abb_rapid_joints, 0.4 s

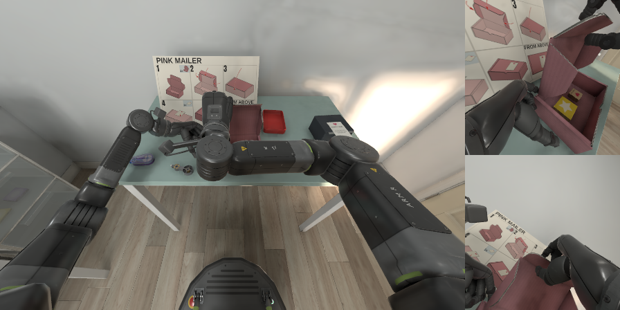R joints 83 10 -82 112 -13 -99 80, 558 57 993, 79 1 -61, 61 1 79, 4, tips 15 37 123, 15 67 125, 7 45 65, -10 42 58, -22 41 52. L joints 52 31 -28 83 85 -72 11, 564 111 831, -32 -63 -71, -89 46 0, 72, tips 15 12 123, 15 -106 124, 6 -43 75, -10 -41 66, -21 -39 60. Torso joints 192. Base. Head 0 42. Camera 152 1 1269, 63 0 -77, 0 -100 0
T_ROB_R: MoveAbsJ [83.5,10.0,-82.4,111.7,-13.5,-98.5,79.9], vmax, fine, tool0;
T_ROB_R: g_MoveTo 4.5;
T_ROB_R: Set_thumb [15.4,36.6,123.2];
T_ROB_R: Set_index [15.4,67.4,124.9];
T_ROB_R: Set_middle [6.8,44.8,64.7];
T_ROB_R: Set_ring [-10.1,41.8,57.5];
T_ROB_R: Set_little [-22.1,40.7,52.2];
T_ROB_L: MoveAbsJ [52.0,30.6,-28.1,83.0,84.9,-72.0,10.9], vmax, fine, tool0;
T_ROB_L: g_MoveTo 71.7;
T_ROB_L: Set_thumb [15.3,12.1,122.6];
T_ROB_L: Set_index [15.3,-105.7,123.6];
T_ROB_L: Set_middle [6.2,-43.5,74.7];
T_ROB_L: Set_ring [-10.1,-40.6,66.1];
T_ROB_L: Set_little [-21.4,-39.0,59.7];
Set_torso [191.8];
Set_base [0.0,0.0,0.0];
Set_head [0.0,41.9];

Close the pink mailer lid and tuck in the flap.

T_ROB_R: MoveAbsJ [90.5,6.5,-67.9,106.8,15.1,-104.4,70.7], vmax, fine, tool0;
T_ROB_R: g_MoveTo 24.7;
T_ROB_R: Set_thumb [15.4,19.4,124.3];
T_ROB_R: Set_index [15.4,75.3,124.9];
T_ROB_R: Set_middle [5.8,43.5,73.2];
T_ROB_R: Set_ring [-10.1,40.8,63.5];
T_ROB_R: Set_little [-21.5,39.1,58.1];
T_ROB_L: MoveAbsJ [52.0,30.6,-28.1,83.2,84.8,-72.1,11.1], vmax, fine, tool0;
T_ROB_L: g_MoveTo 71.4;
T_ROB_L: Set_thumb [15.3,12.2,122.6];
T_ROB_L: Set_index [15.7,-105.5,124.0];
T_ROB_L: Set_middle [6.2,-43.5,74.9];
T_ROB_L: Set_ring [-10.1,-40.6,66.2];
T_ROB_L: Set_little [-20.7,-39.3,59.1];
Set_torso [190.9];
